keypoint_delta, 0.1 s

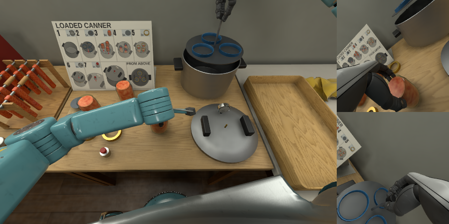R 193 205 560, 0 100 0, -23 0 97, 11, tips 15 31 124, 24 57 125, 6 57 125. L -39 429 281, 0 100 0, 27 0 -96, 60, tips 16 -8 125, 24 -84 126, 6 -83 125. Base. Camera 1322, 0 82 57, 100 0 0

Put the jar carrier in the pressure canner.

R500499500497499510503499488t501516495i498491497m500491496 L500499500496501514504500485t500482499i499509499m500509498 B500500500
